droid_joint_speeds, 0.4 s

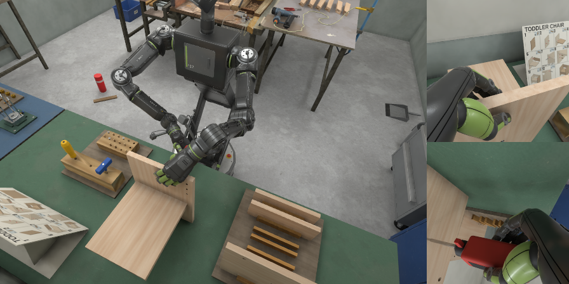R joints 74 16 -114 96 -39 -34 -43, 512 137 931, 66 62 41, 6 51 -86, 36, tips 13 18 125, 21 68 125, 4 69 124, -13 70 122, -28 70 109. L joints 69 19 -20 60 56 -75 23, 694 157 1088, 4 -61 -79, -100 2 -7, 11, tips 19 -34 124, 23 -60 125, 6 -60 125, -13 -59 121, -27 -58 110. Torso joints 413. Base. Camera 1030 462 1778, -60 -23 -77, -41 91 6

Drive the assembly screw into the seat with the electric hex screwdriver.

[0.00, 0.00, 0.00, -0.01, 0.00, 0.01, 0.00, 0.78, 0.002, 0.000, 0.000, 0.000, 0.000, 0.000, 0.000, 0.000, 0.000, 0.000, 0.000, 0.000, 0.000, 0.000, 0.000, 0.00, 0.00, 0.00, 0.00, 0.00, 0.00, 0.00, 1.00, 0.000, 0.000, 0.000, 0.000, 0.000, 0.000, 0.000, 0.000, 0.000, 0.000, 0.000, 0.000, 0.000, 0.000, 0.000, 0.000, 0.000, 0.000, 0.000]
